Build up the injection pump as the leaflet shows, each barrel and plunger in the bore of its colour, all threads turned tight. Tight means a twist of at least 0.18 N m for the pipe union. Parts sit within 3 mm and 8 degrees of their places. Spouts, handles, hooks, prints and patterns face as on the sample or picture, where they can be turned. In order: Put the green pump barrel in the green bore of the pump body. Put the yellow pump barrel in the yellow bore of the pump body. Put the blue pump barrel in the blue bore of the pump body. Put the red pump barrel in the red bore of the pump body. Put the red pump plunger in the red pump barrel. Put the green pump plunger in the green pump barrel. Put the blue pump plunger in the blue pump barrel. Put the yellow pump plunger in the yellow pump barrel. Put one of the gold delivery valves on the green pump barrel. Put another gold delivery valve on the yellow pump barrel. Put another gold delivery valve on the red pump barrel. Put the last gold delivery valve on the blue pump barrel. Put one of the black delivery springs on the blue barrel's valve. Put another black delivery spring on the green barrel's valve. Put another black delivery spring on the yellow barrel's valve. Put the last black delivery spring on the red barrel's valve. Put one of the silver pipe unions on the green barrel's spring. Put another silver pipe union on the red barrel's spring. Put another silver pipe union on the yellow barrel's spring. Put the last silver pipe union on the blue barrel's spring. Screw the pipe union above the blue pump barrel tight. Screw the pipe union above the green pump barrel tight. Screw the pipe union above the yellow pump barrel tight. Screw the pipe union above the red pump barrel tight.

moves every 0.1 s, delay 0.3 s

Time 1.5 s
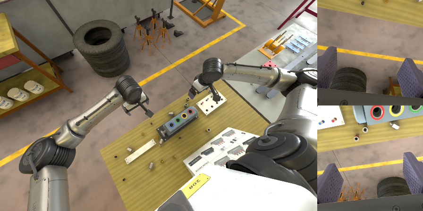C568 R551643324500600500418500443094e629590302 L470638300500600500418500443094e411600244

hold
L500492500
L500480500
L500466500e497480506
L500457500e493464508
L500457500e493459508
L499464500e494461506
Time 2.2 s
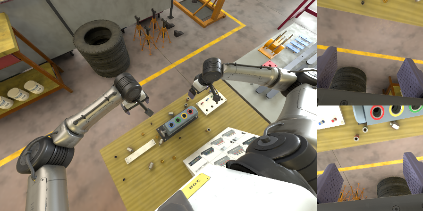C568 R551643324500600500418500443094e629590302 L470633300500600500418500443094e411599244

L500477500e497474504
L500490500e499487502
hold
hold
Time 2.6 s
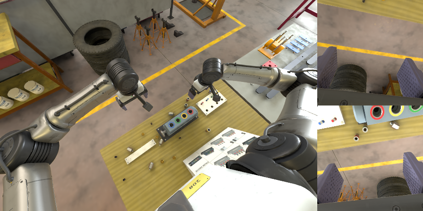C568 R551643324500600500418500443094e629591302 L470617300500600500418500443094e408584247

hold
L500500500
R500502502500500500462
R502512508
R504524515
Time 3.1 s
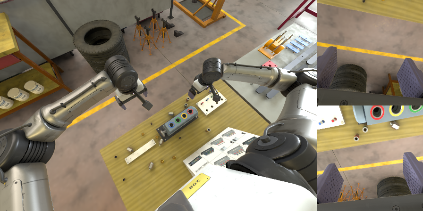C568 R551643324500600500418500443094e629591302 L470616300500600500418500443094e408581247

R505536520
R505543522
R505547523
R505548522
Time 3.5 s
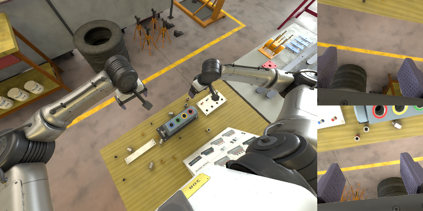C568 R552648327500600500418500443081e629593301 L470616300500600500418500443094e408581247

R504548521
R504549519
R504549518
R504550517
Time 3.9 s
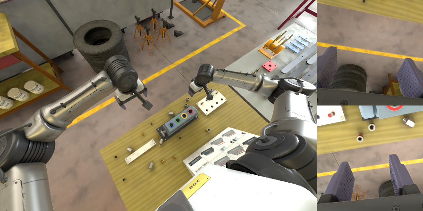C568 R554666337500600499418500443056e625603300 L470616300500600500418500443094e408581247

R503550515
R502549512
R501542508
R501533504
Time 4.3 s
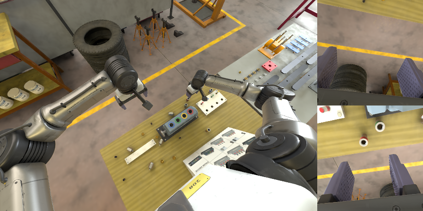C568 R556687344500600499418500443056e618615299 L470616300500600500418500443094e408581247

R500518502
R500506501
hold
hold
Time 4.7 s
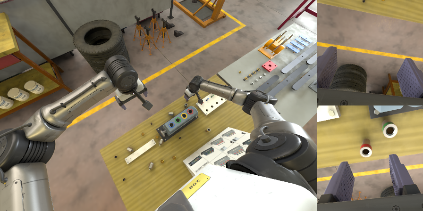C568 R556704347500600499418500443056e611624297 L470616300500600500418500443094e408581247

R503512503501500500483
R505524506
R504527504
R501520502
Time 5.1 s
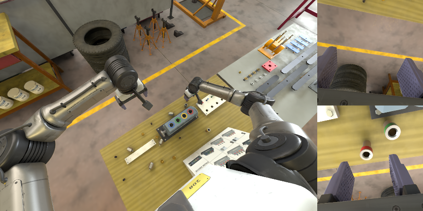C568 R556706348500600500418500443056e610625297 L470616300500600500418500443094e408581247

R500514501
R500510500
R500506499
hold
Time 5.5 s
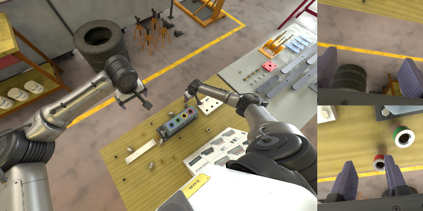C568 R558715349500600500418500443039e606629296 L470616300500600500418500443094e408581247

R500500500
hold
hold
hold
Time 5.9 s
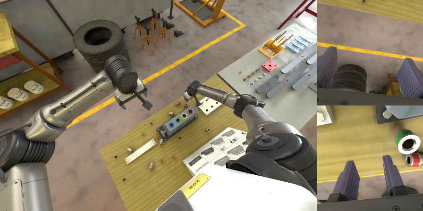C568 R558718349500600500418500443039e604630296 L470616300500600500418500443094e408581247

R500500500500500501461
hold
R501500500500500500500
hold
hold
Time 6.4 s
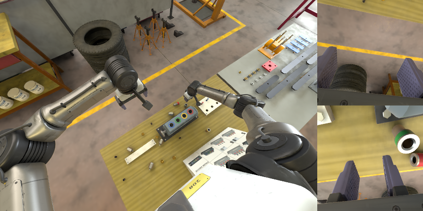C568 R558718349499600501418500443039e604630296 L470616300500600500418500443094e408581247

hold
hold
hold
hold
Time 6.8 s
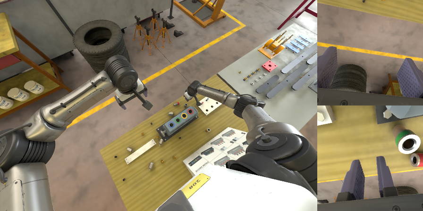C568 R558718349500600501418500443018e604630296 L470616300500600500418500443094e408581247

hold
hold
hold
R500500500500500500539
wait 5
